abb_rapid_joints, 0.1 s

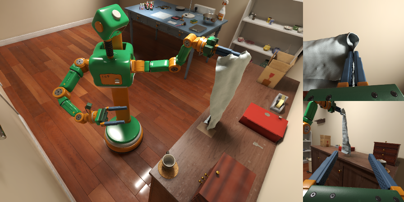R joints 70 26 -83 77 9 41 -115, 422 105 939, 6 98 20, 100 -6 0, 80. L joints 127 82 -56 78 37 -70 -77, 330 602 1230, 68 73 5, -5 -2 100, 3. Torso joints 636. Camera 908 200 1554, -69 6 -72, 4 100 5
T_ROB_R: MoveAbsJ [69.7,26.5,-83.3,76.8,9.2,40.6,-114.6], vmax, fine, tool0;
T_ROB_R: g_MoveTo 80.0;
T_ROB_L: MoveAbsJ [127.0,81.6,-56.0,78.4,37.1,-70.5,-77.1], vmax, fine, tool0;
T_ROB_L: g_MoveTo 3.1;
Set_torso [635.9];

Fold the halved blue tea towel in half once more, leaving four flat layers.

T_ROB_L: MoveAbsJ [131.0,84.5,-52.1,81.9,38.8,-77.5,-83.3], vmax, fine, tool0;
T_ROB_L: g_MoveTo 0.4;
